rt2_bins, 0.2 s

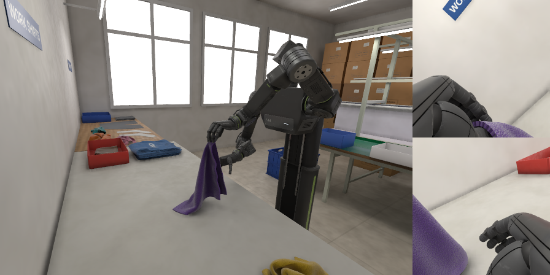R 462 -23 122, 65 54 -53, 64 -77 0, 75, tips 12 -5 104, 18 83 105, 3 83 105, -11 83 102, -24 83 88. L 567 42 303, 57 8 -82, -82 0 -57, 0, tips 13 -35 103, 17 -47 105, 3 -48 104, -10 -43 102, -23 -45 92. Base. Camera 988 724 514, -49 -84 -24, -87 50 3

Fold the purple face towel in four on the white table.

0 128 128 128 128 128 128 17 128 128 128 128 128 128 128 128 128 128 128 128 128 128 128 128 128 128 128 128 128 255 128 128 128 128 128 128 128 128 128 128 128 128 128 128 128 128 128 128
